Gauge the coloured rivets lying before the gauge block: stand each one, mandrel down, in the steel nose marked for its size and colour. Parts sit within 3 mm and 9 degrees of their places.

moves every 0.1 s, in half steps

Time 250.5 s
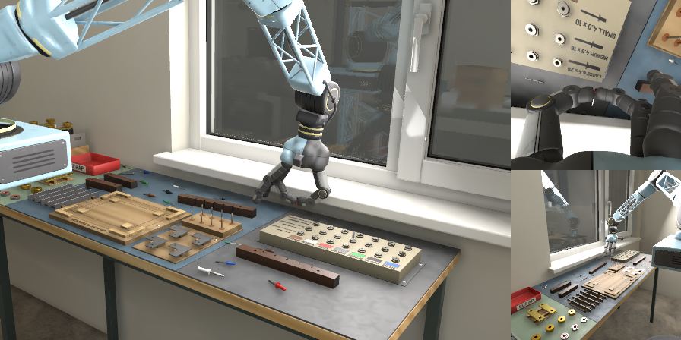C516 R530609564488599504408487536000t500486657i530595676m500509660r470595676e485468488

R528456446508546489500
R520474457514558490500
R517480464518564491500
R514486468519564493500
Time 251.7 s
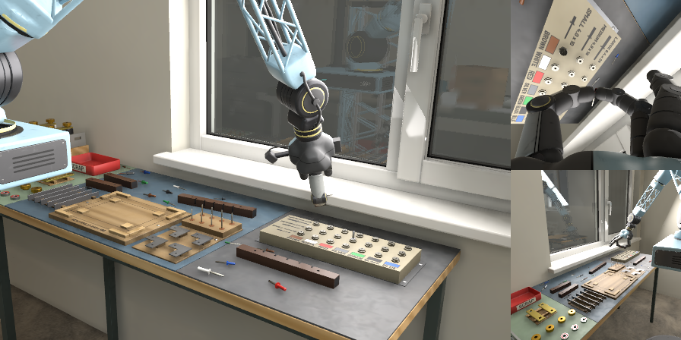C516 R541598544524590536505462592000t500486657i530595676m500509660r470595676e470447471

R510498479530560503500
R508500477530560503500
R508498479532560506500
R507498481533558506500
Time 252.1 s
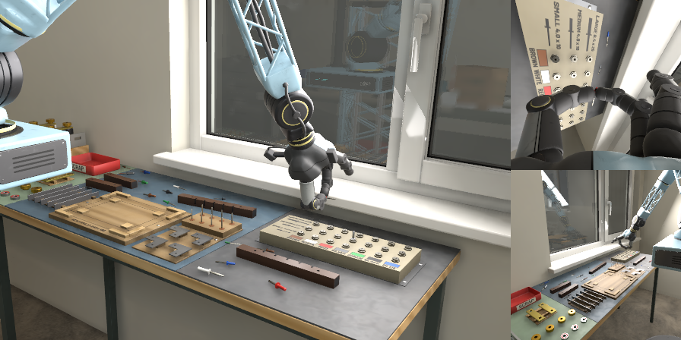C516 R544598540538583541542445572000t500486657i530595676m500509660r470595676e468446465

R509500481536558504500
R510502479536558504500
R507502483536556504500
R507504481538554505500
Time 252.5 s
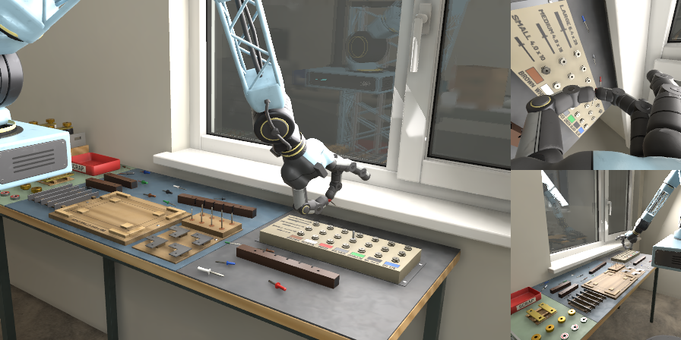C516 R546598536552574542567434534000t500486657i530595676m500509660r470595676e470452454

R507502481540554505500
R507504483542554503500
R507504485542554503500
R509508483544552502500
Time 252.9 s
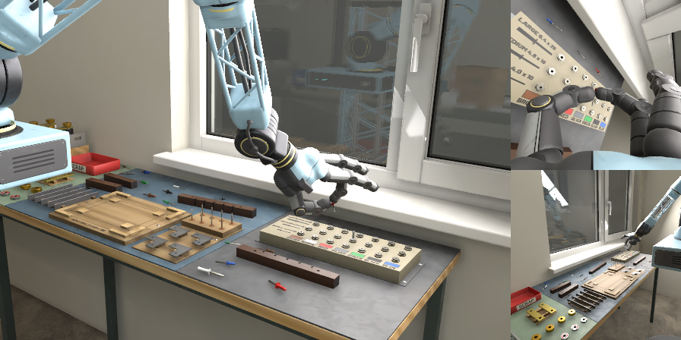C516 R548598532565565540574434487000t500486657i530595675m500509660r470595676e472463439

R509508483544550502500e512604411
R507510485547550500500e512620411
R507510485549548499500e511624427
R506512487549548497500e516602458
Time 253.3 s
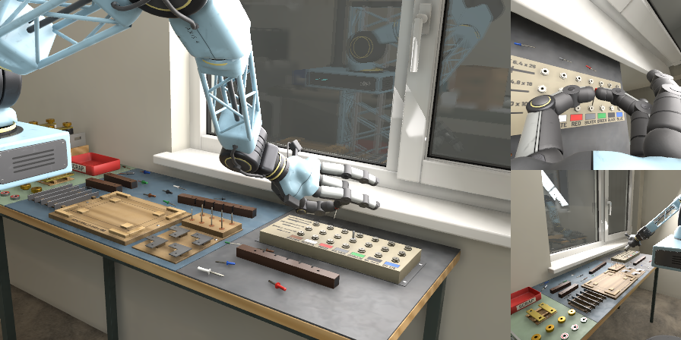C516 R550600528578554533562446442000t500486657i530595675m500509660r470595676e474484423

R506516487550546495500e523574494
R508520491550544493500e531558520
R508522491550542491500e534558526
R505524493548538490500e527582509
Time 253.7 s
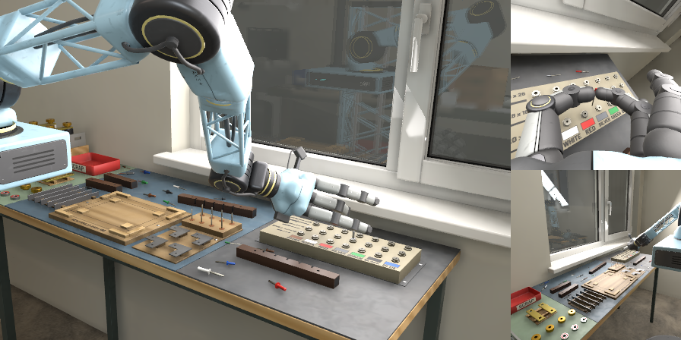C516 R551603525588541524537471412000t500486657i530595675m500509660r470595676e479497424

R503524496542532491500e516606491
R500526498534524492500e509600485
R500520498523516494500e504576491
R500510500511508496500
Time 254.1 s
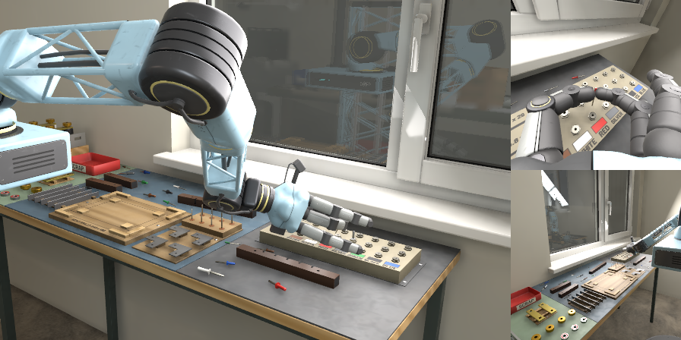C516 R552608525594531516519493402000t500486657i530595675m500509660r470595676e481515422

hold
R500500502500500498500
hold
hold
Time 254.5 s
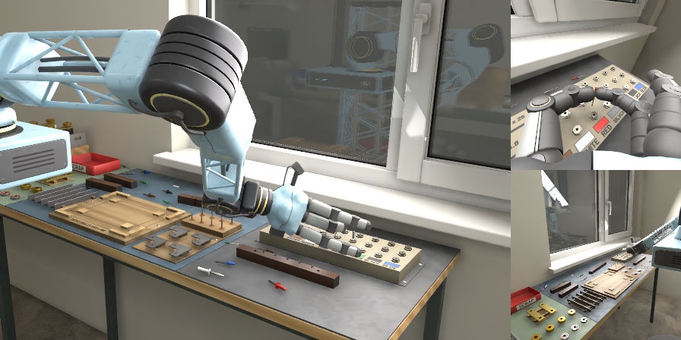C516 R552608525594530515518495402000t500486657i530595675m500509660r470595676e482518422

R489502494499500508500
R480506488498502514500
R483506491
R494510499
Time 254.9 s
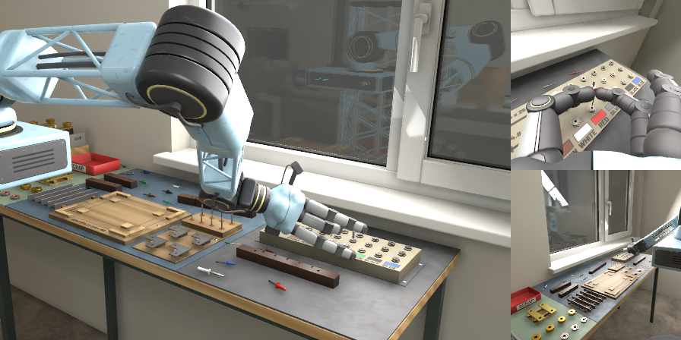C516 R549609523592535514517495402000t500486657i530595675m500509660r470595676e481515421

R504512501
R504510501
R502508500
R502506500
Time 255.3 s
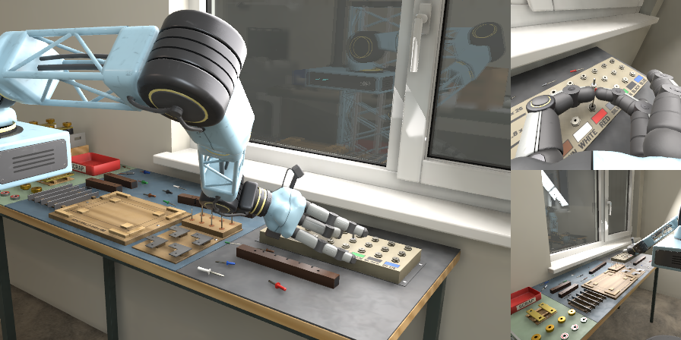C516 R550611523592536514517495402000t500486657i530595675m500509660r470595676e481516421

R500504500
R496504499
R492504501t500503499i500499501m500495497
R488502500m500494497
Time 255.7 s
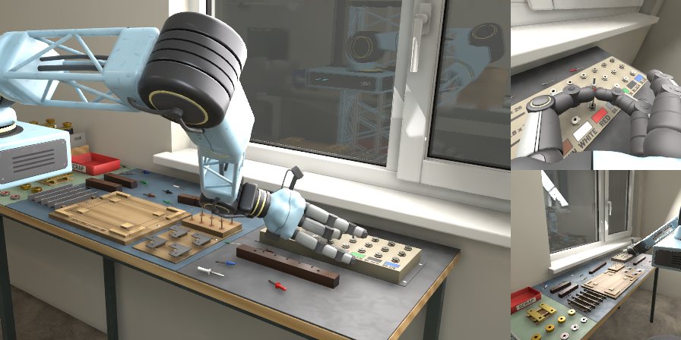C516 R549612523592536514517495402000t500486657i530595676m500508660r470595676e481517421

R486502501t500504498
R486502501m500492496
R488502500
R492502501m500494497
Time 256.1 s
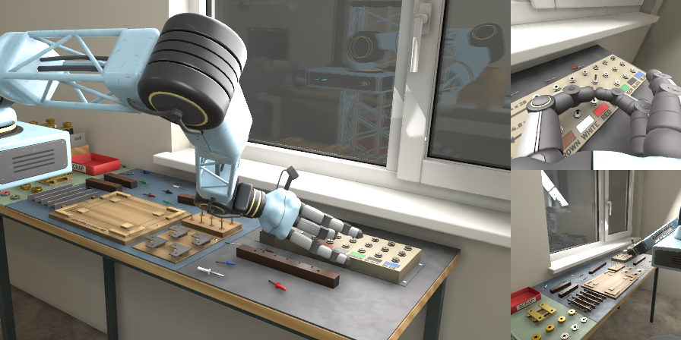C516 R547612523592536514517495402000t500486658i530594676m500508660r470595676e481517421

Rt500502499i500502499m500496498r500501500
Ri500506497m500497498r500506498
Ri500508496r500508496
Ri500508496r500507496
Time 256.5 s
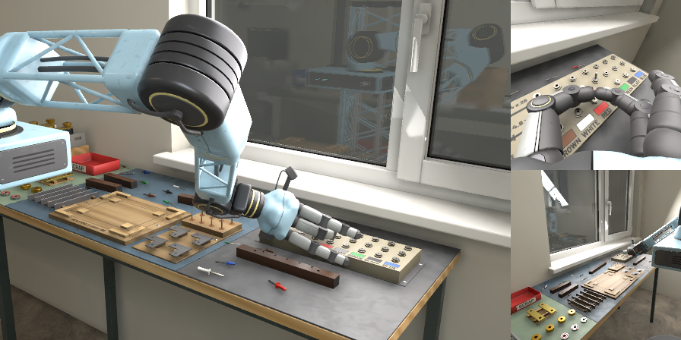C516 R546612523592536514517495402000t500486658i530599674m500508660r470600674e481517421

hold
hold
Rt500503499m500496498r500501500
R498498502i500499500r500500501
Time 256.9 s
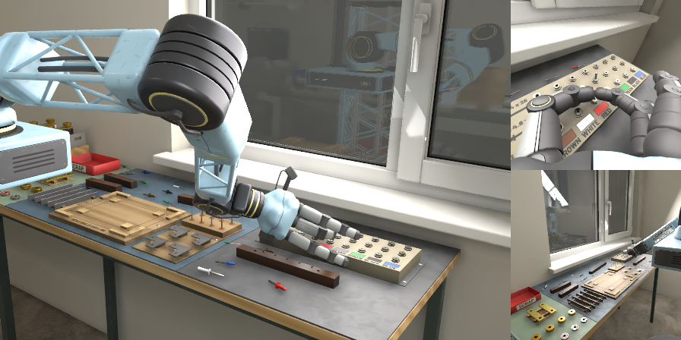C516 R546612523592536514517495402000t500486658i530604672m500508660r470604671e481517421

Ri500499501r500498501
Rt500503498i500498501
Ri500498501r500497501
Ri500497501m500495497r500498501
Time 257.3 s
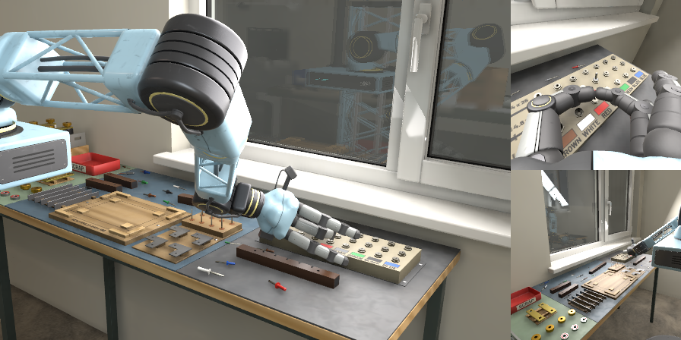C516 R546612524592536514517495402000t500487658i530602673m500508660r470602673e481517422

Ri500498501r500498501
R500502500i500497501r500497502
R500506500i500497502r500497502
R500510500t500503498i500497502r500497502
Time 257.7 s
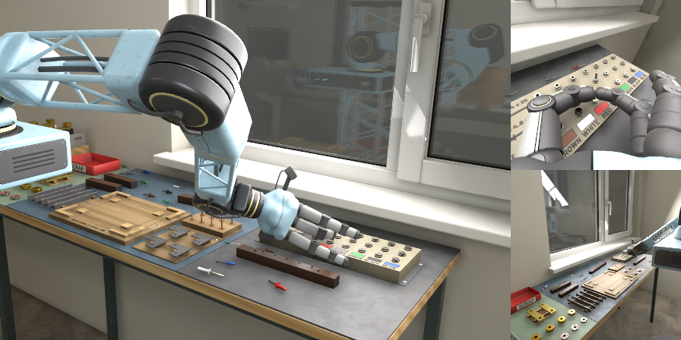C516 R546612523592536514517495402000t500487658i530599674m500508660r470599674e481518422

R498508502i500497502r500497501
R498506502m500494497r500497501
Ri500498501
Rt500504498m500493496
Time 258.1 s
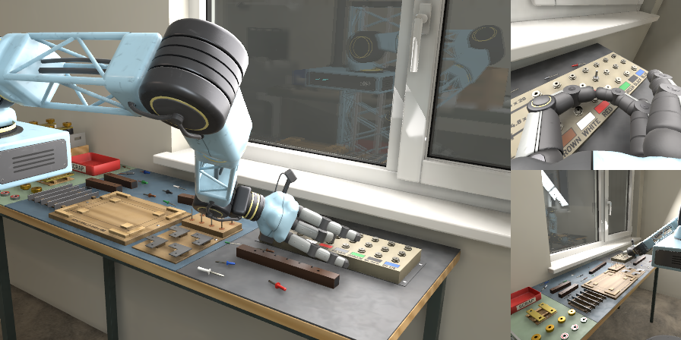C516 R546614523592536514517495402000t500487658i530596676m500508661r470595676e482519422

Rt500504497
hold
Rt500503498m500494497
Rt500501499m500498499
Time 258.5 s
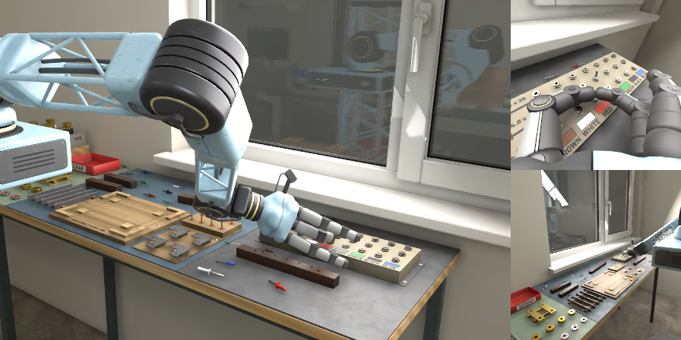C516 R546614524592536514517495402000t500487658i530595676m500508661r470595676e482519422

R498502500t500499500m500501500
hold
R500502500t500499500m500501500
Rt500498500m500501500
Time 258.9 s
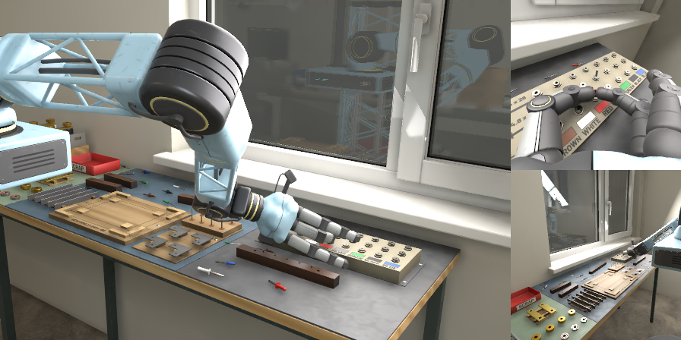C516 R546614524592536514517495402000t500486658i530595676m500510661r470595676e482519422

R500498500t500496500m500503500
R498490500t500493500i500510495m500509499r500510495
R496480501i500517491m500508499r500519489e496486491
R494468501t500497500i500517490m500505499r500520488e494478491
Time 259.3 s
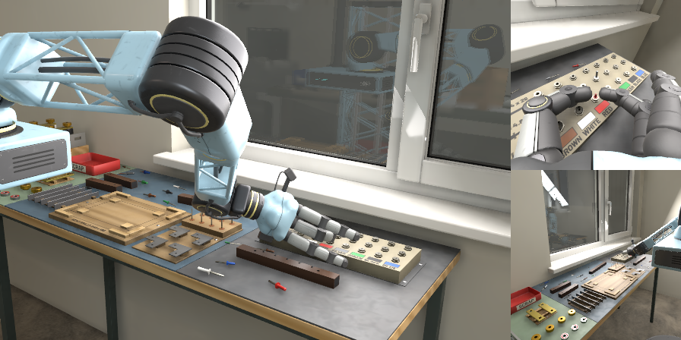C516 R546613524592536514517495402010t500482658i530601674m500515660r470601673e481518421

R494462501i500514490m500501500r500517488e493472493
R496472501i500510492r500511492
Ri500510492r500507494
R500498500i500507494r500504497
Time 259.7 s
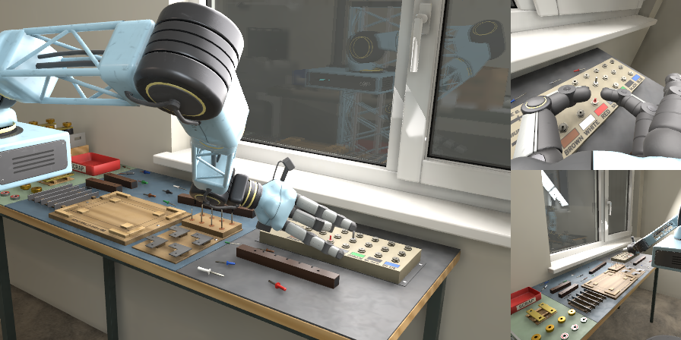C516 R545607524592536514517495402015t500480658i530620661m500518660r470622659e480514421

Rr500502498
Rr500501499
R500498500496494501500i500501499
R500494500490484500500
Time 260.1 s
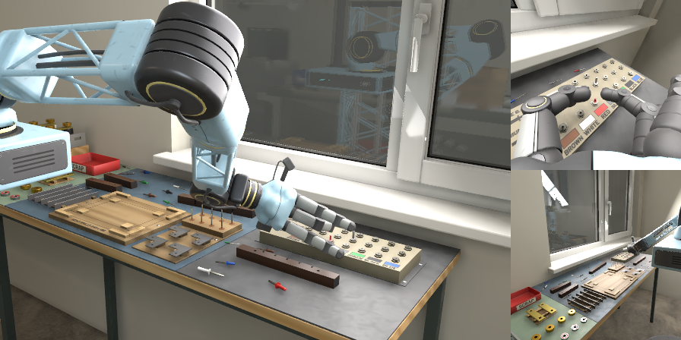C516 R545607524592536515519494402015t500480658i530624657m500518660r470621660e480513421

R498490500482474501500
R496488499475464502500r500503497
R496486501469456503500
R493486503463450504500
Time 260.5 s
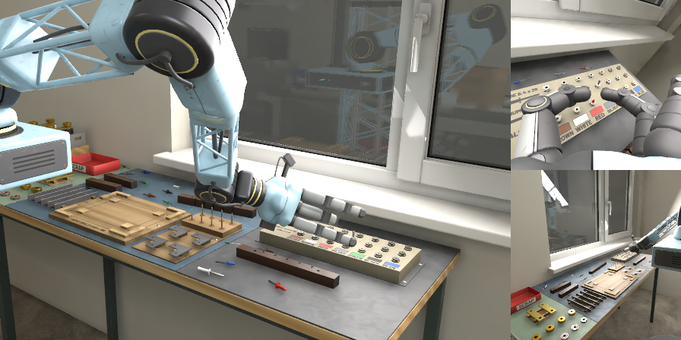C516 R544605524587540530540479411015t500480658i530624657m500518660r470620661e477498420

R495488505459448505500r500503497e473380526
R495488507455448504500e475382538
R495488505454448506500r500503497
R495488507454448506500r500506494
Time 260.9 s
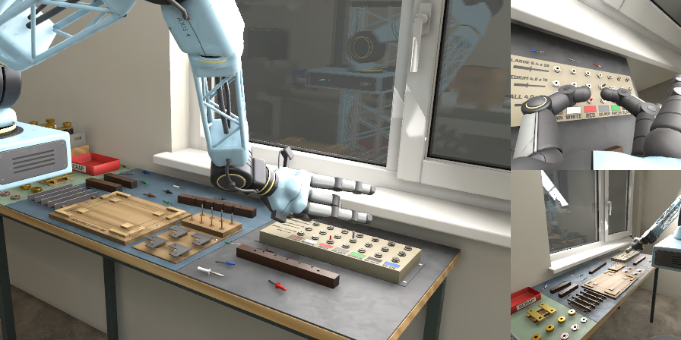C516 R543603526572553544568457441015t500480658i530624657m500518660r470618663e472475427

R494490509454450506500
R494490509454452506500
R494490511454452508500
R494490511452452510500
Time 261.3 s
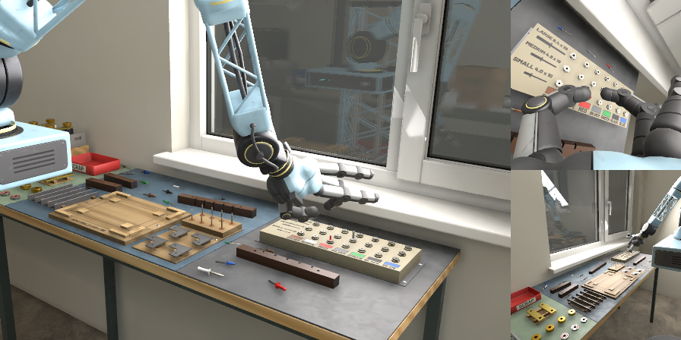C516 R541601528554570547583447483015t500480658i530624657m500518660r470619662e469456443

R494492511452452510500
R496492513452454510500
R496494513451454512500
R497494516451454514500
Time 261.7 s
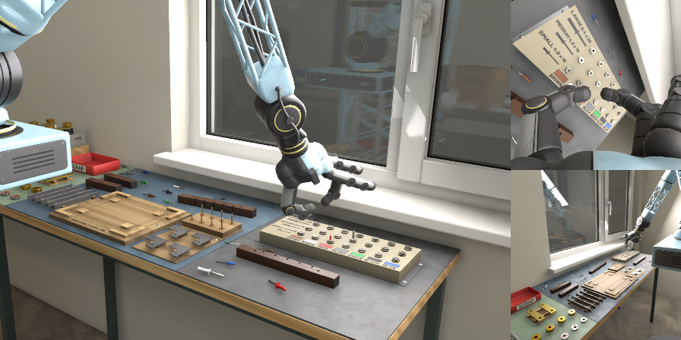C516 R540600530535587535584454529015t500480658i530624657m500518660r470619662e466444466

R495496517450456516500
R495496515450456516500e499488618
R495498517449456515500e504500613
R497502518446458517500e509512609
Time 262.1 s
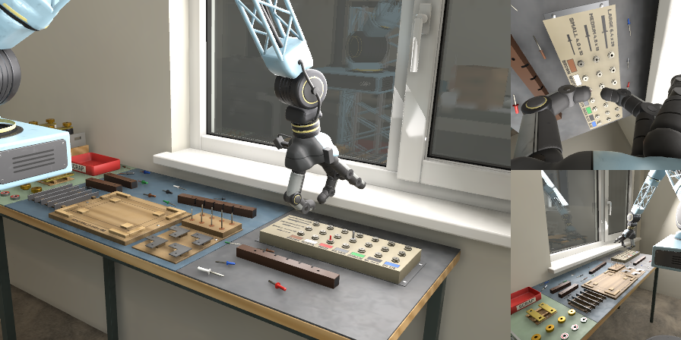C516 R538600533518598512572479566015t500480658i530624657m500518660r470619662e465440488

R496504520446460517500
R496508520446462519500
R497508518448466517500
R497512516452470516500
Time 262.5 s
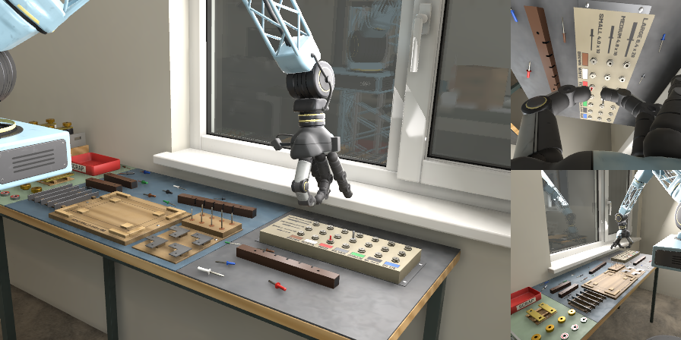C516 R537600535507598480552514584015t500480658i530624657m500518660r470619662e468446508

R498512514459476513500
R498512510468484510500
R501510506479490506500
hold
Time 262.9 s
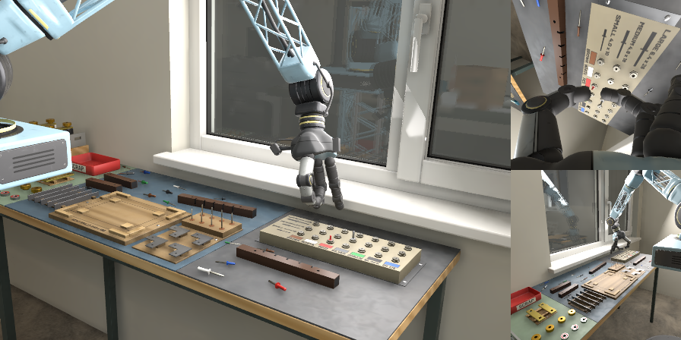C516 R537602537503591459539537584015t500480658i530624657m500518660r470619662e470454521

hold
hold
hold
hold
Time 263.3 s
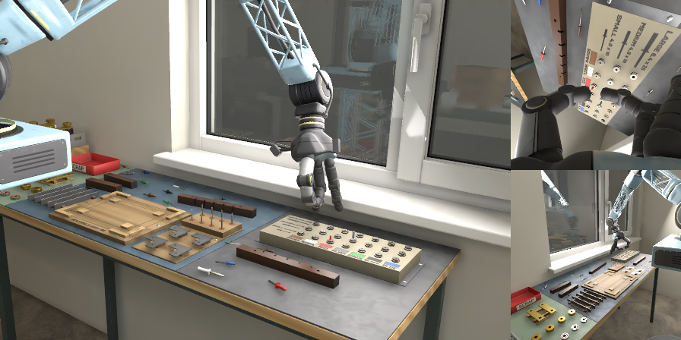C516 R537602537503591458539538584015t500480658i530624657m500518660r470619662e470454521

R490512498
R481524495
R473532493
R476530496
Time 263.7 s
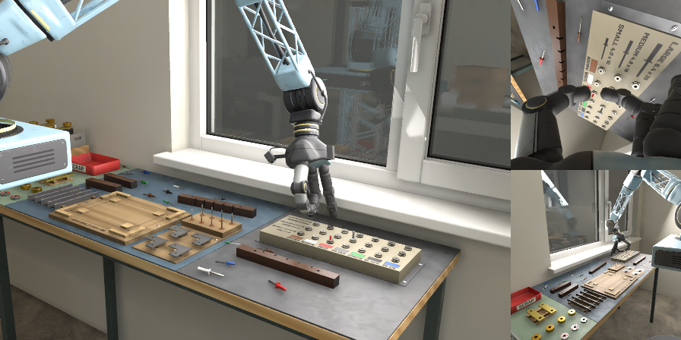C516 R533607536503591458539538584015t500480658i530624657m500518660r470619662e471455522

R487530502
R501530506
R505526507
R505520505
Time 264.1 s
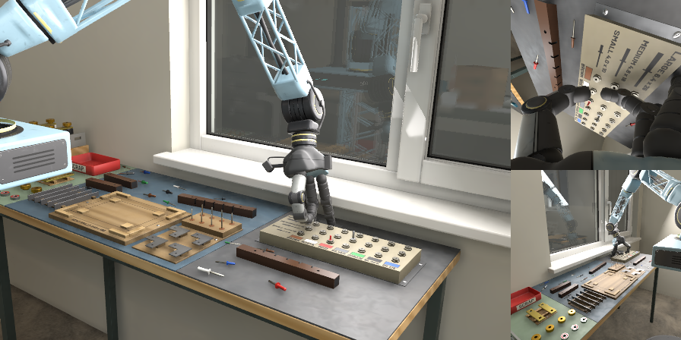C516 R533612537503591458539538584015t500480658i530624657m500518660r470619662e472458524

R503514505
R502512502
R500508500
hold
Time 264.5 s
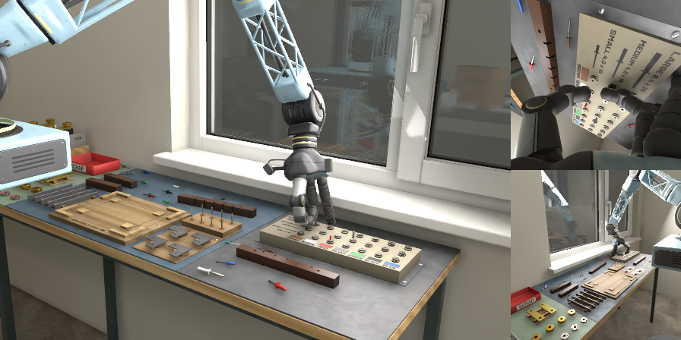C516 R534614537504591459539537585015t500480658i530624657m500518660r470619662e473460525

Ri500501500
hold
hold
R500486502i500502498e499496496
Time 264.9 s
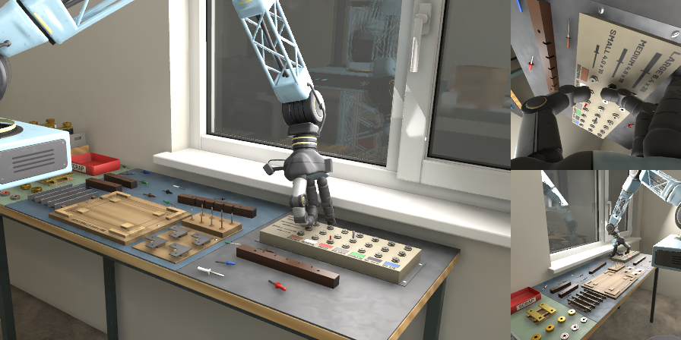C516 R534614537504591459539536585015t500480658i530625657m500518660r470619662e473460524

R502472502i500502498
R514474511i500501499
R527488521
R525508519
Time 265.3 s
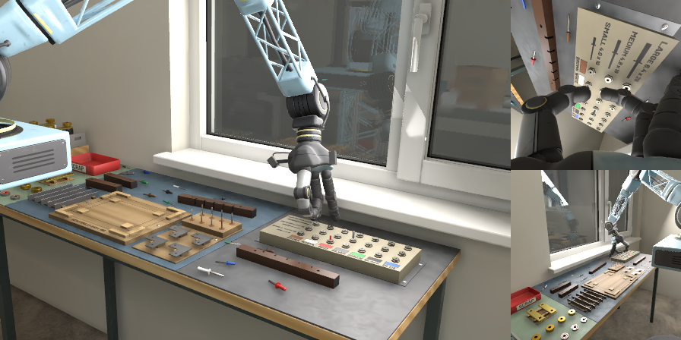C516 R537610540503591458539537584015t500480658i530624657m500518660r470619662e473459524

R511516508i500501499
R500516500
R498510502i500501499
R485504503i500498501
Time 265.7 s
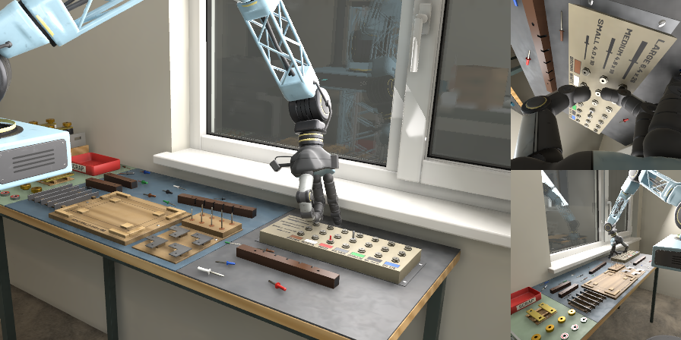C516 R537613541503591458539537584015t500480658i530624657m500518660r470619662e474462525

R470502507
R463502512i500498502
R463502512i500498502
R466504510i500499500
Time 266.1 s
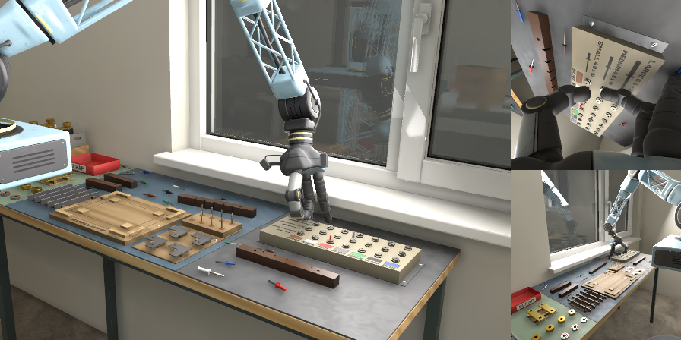C516 R531613543504591459539536584015t500480658i530621660m500518660r470619662e472459527

R466504510i500500499
R465502512i500501498
R464502510i500506494
R464504510
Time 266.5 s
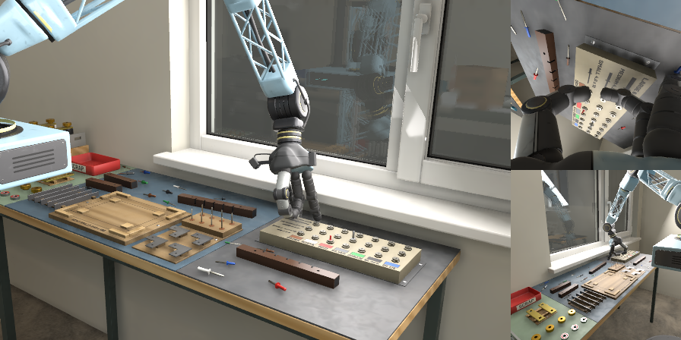C516 R524613545504591459539536585015t500480658i530620661m500518660r470619662e469456529

R468504510i500507493
R478500508i500507493
R489494502i500507493e500498498
R495488495i500507492
